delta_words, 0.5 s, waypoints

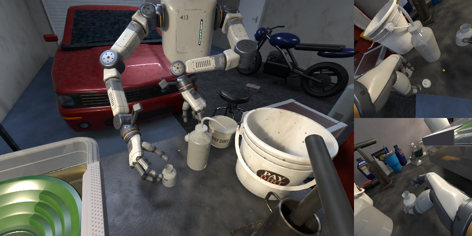R -41 423 328, 85 47 -24, -22 -11 -97, 65, tips 15 7 124, 24 87 126, 6 87 126, -10 40 66, -21 40 59. L 69 397 529, -4 100 -1, -76 -2 64, 31, tips 15 -15 125, 15 -79 126, 6 -44 74, -10 -40 66, -22 -39 60. Camera 497, 1 58 82, 100 -2 0

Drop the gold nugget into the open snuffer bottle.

R left 8 up 55 away 2 ccw 1t500499500i500500500m500501500r500500499l499500499 L right 78 up 69 near 12 tipnear 1 cw 12 tipleft 14 close 1t500500500i500500500m500500500r500498498l500500500
